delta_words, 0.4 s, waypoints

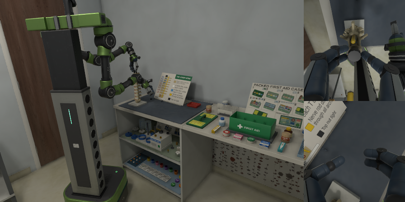R -19 550 1856, 58 81 1, -16 13 -98, 36, tips 0 -27 129, 12 26 130, -12 27 131. L -191 343 1993, -1 100 0, 64 1 -77, 27, tips 0 23 145, 12 -20 146, -12 -22 147. Base. Camera 1507, -2 32 95, 100 6 0

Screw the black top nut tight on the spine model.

R right 0 open 1t500500500i500500500m500500500 L right 1 near 1 ccw 56 open 3t500501500i500497500m500499500 B500500500
